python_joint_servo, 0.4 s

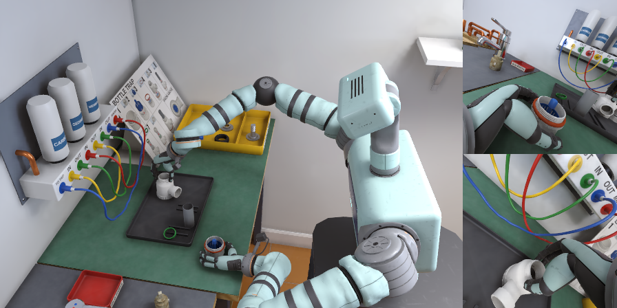R joints 106 53 -105 76 -125 60 -121, 692 -235 85, 0 0 -100, 96 -29 0, 34, tips 13 15 105, 18 61 105, 4 62 105. L joints 73 38 -100 117 125 100 -22, 486 -5 17, 54 -78 -32, -82 -57 0, 70, tips 13 2 104, 18 -81 105, 4 -80 105. Torso joints 182. Base. Camera 343 818 991, 9 -80 -60, -99 -11 0
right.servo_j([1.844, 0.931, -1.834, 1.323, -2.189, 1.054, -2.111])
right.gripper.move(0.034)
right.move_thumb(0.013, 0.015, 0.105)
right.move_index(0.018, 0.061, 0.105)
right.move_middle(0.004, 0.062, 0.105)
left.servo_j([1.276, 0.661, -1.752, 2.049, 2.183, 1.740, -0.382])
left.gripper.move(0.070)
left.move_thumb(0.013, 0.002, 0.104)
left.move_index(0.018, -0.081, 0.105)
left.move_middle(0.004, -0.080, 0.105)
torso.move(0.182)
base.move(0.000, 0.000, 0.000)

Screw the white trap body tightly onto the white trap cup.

right.servo_j([1.980, 1.024, -1.811, 1.522, -2.137, 1.105, -2.226])
right.gripper.move(0.019)
right.move_thumb(0.016, 0.037, 0.100)
right.move_index(0.017, 0.048, 0.102)
right.move_middle(0.004, 0.054, 0.103)
left.move_thumb(0.013, 0.002, 0.105)
